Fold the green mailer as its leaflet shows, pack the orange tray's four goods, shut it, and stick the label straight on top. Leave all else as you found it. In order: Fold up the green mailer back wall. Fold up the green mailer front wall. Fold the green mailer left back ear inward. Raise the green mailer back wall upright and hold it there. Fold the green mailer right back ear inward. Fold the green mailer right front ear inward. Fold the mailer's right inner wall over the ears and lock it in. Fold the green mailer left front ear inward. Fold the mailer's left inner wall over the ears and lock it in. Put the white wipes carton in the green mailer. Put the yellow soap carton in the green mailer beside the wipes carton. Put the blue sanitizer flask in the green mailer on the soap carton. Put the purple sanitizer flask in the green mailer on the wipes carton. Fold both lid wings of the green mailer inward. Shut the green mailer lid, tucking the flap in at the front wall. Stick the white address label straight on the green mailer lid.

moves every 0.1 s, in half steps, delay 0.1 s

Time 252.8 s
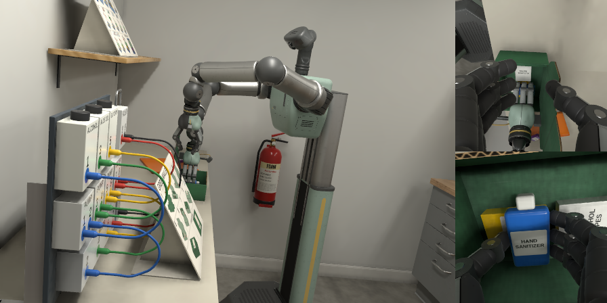C512 R474642713500600500504500400042t500468645i523527647m500527647r477527647e482534778 L470589657499598519400499498033t500526645i523475646m500475646r477475647e539504616

R501500502t500502500i500499500m500499500r500499500
R501498502t500499500i500501500m500501500r500501500
R503496503
Rt500499500i500501500m500501500r500501500
R501488502t500499500i500501500m500501500r500501500
R501450502t500497500i500503500m500503500r500503500e497468503
R503410505500498500500t500493500i500508500m500508500r500508500e495442513
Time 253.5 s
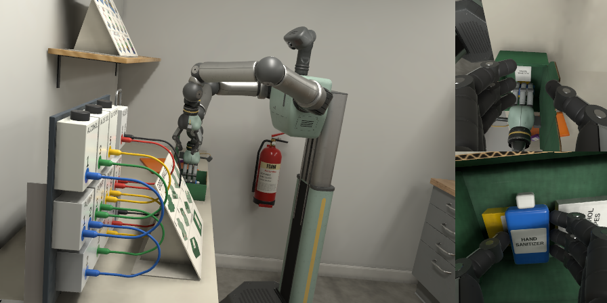C512 R474638713500600500504500400047t500465645i523529647m500529647r477530647e482531778 L470589657499598519400499498033t500526645i523475646m500475646r477475647e539503616

R505392520498492499500t500491500i500511500m500511500r500511500e494432540
R509400546496484501500t500489500i500512500m500512500r500512500e497436567
R499432582494476500500t500490500i500511500m500511500r500511500
R490472617494470500500t500494500r500507500
R481496629498470501500
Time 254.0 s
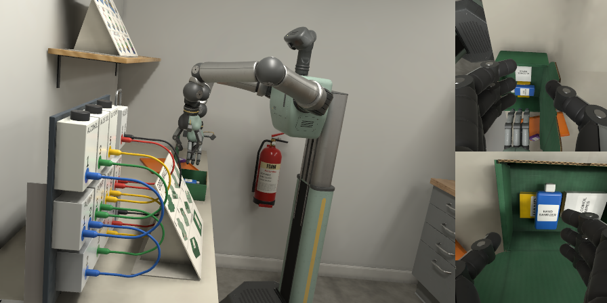C512 R473617729499600495522496402074t500453645i523545647m500545647r477545647e482517801 L470589657499598519400499498033t500526645i523475646m500475646r477475647e539504616

R475506628502472501500e520492605
R471512627504472501500e526494598
R470514624503472503500e531496589
R470516622503474503500
R468514624501474502500
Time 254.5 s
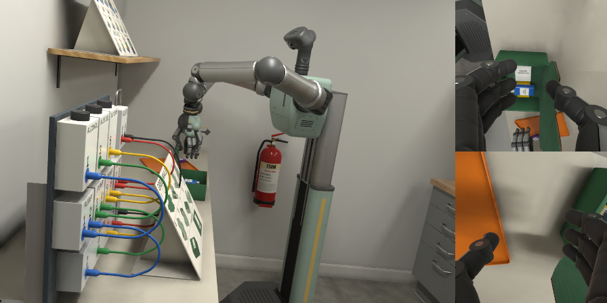C512 R466620760498600497544498410076t500452645i523546647m500546647r477546647e488516824 L470589657499598519400499498033t500526645i523475646m500475646r477475647e539504616

R468516624501474502500
R468516624501474502500
R468516622501472502500e542508561
R469516620501472502500e540510552
R469516620504474501500e536520545
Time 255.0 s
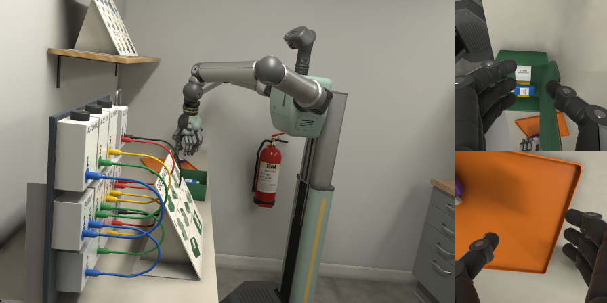C512 R455625798498600496567499426076t500452645i523546647m500546647r477546647e503519849 L470589658499598519400499498033t500526645i523475646m500475646r477475647e539504616

R468516622506474500500e525518529
R466516621506474500500e516516519
R469514612505474497500e506518508
R484510568
R496502522502494501500
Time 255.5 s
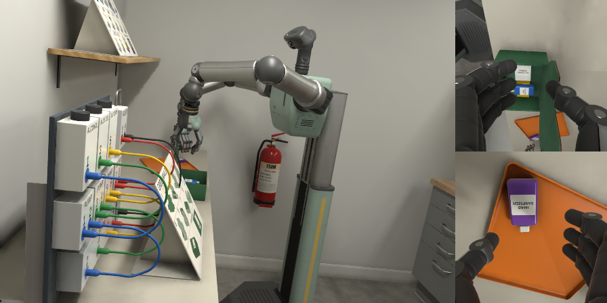C512 R447630827501600499581499442076t500452645i523546647m500546647r477546647e508523854 L470589658499598519400499498033t500526645i523475646m500475646r477475647e539504616

hold
R503496495502500501500
hold
R502502499500502500500t500502500i500499500m500499500r500499500
R500524500500508500500t500505500i500495500m500495500r500496500
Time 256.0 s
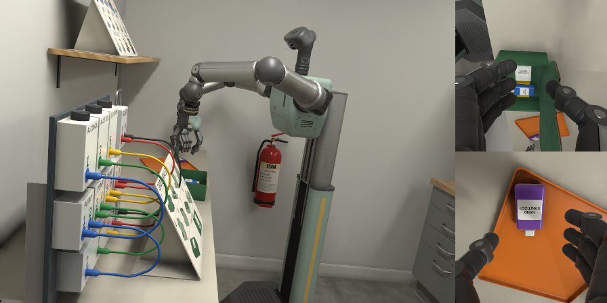C512 R447630827500600500581500442076t500452645i523546647m500546647r477546647e508523854 L470589657499598519400499498033t500526645i523475646m500475646r477475647e539504616

R497546497500514500500
R497554497500512500500t500504500i500495500m500495500r500495500
R501552498499508502500t500504500i500495500m500495500r500495500
R502546499t500504500i500495500m500495500r500495500
R504538501t500505500i500495500m500495500r500495500
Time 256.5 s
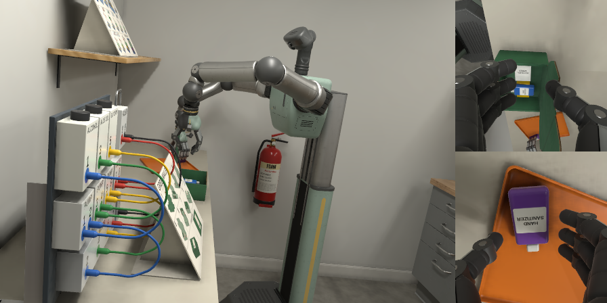C512 R446644826500600500576500435063t500458645i523538647m500539647r477539647e504530851 L470589658499598519400499498033t500526645i523475646m500475646r477475647e539504616

R504522499502500501500t500505500i500495500m500495500r500495500
Rt500505500i500495500m500495500r500495500
R502498499t500505500i500495500m500495500r500495500
Rt500505500i500495500m500495500r500495500
Rt500505500i500495500m500495500r500494500
